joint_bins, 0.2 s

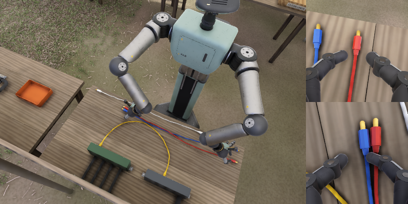R joints 85 14 -136 95 -73 -12 -2, 422 -267 863, -3 -50 -86, -100 5 1, 26, tips 0 -23 145, 23 102 129, 0 21 147, -23 102 130. L joints 88 32 -147 99 -78 -16 -3, 366 468 896, -16 68 -71, 98 22 -1, 26, tips 0 22 145, 23 -102 130, 0 -21 147, -23 -99 132. Torso joints 879. Base. Camera 941 143 2148, -46 -20 -86, -49 87 6

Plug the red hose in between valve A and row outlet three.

127 127 128 122 130 129 123 51 128 128 128 128 128 128 128 128 128 128 128 128 128 128 128 128 128 128 128 52 128 128 128 128 128 128 128 128 128 128 128 128 128 128 128 128
